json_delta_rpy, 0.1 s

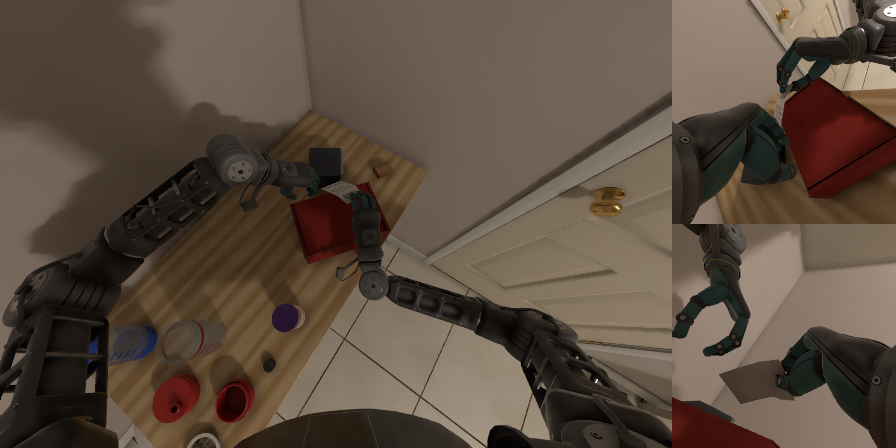R 500 -76 996, 96 7 -27, 28 0 96, 0, tips 16 42 123, 21 53 125, 4 51 125, -12 46 121. L 527 66 988, 11 2 -99, -24 97 -1, 30, tips 15 -24 124, 21 -69 125, 4 -70 125, -13 -70 121. Base. Camera 217 -4 1521, 38 -3 -93, -7 -100 0

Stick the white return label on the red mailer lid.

{"right": {"position": {"x": -7.3, "y": 9.9, "z": -1.3}, "rotation": {"roll": -2.3, "pitch": 0.7, "yaw": -3.0}, "thumb": {"thumb_x": 0.0, "thumb_y": -2.4, "thumb_z": 1.4}, "index": {"index_x": -0.2, "index_y": 1.5, "index_z": 0.5}, "middle": {"middle_x": -0.1, "middle_y": 1.4, "middle_z": 1.2}}, "left": {"grip": 0.32}}
